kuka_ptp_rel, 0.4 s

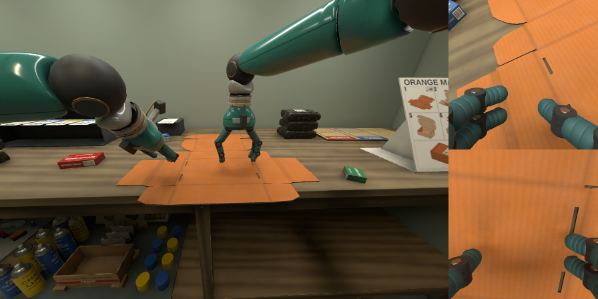R joints 97 22 -87 41 98 -78 120, 612 -62 861, 1 0 -100, 15 -99 0, 78, tips 0 -48 146, 12 46 147, -12 46 147. L joints 64 51 -60 111 27 -75 137, 575 148 889, 70 -3 -71, -35 -88 -31, 28, tips 0 22 145, 12 -22 146, -12 -22 146. Torso joints 469. Base. Head -2 23. Camera 200 -4 1056, 92 -4 -38, -4 -100 0

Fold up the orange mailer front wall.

R: PTP_REL {A1 -1.50, A2 -2.15, A3 0.07, A4 -2.75, A5 -0.60, A6 0.88, A7 -1.22}
R: GRIP(78.3)
L: PTP_REL {A1 -2.59, A2 3.14, A3 -3.55, A4 8.97, A5 -6.91, A6 6.68, A7 -6.48}
L: GRIP(31.9)
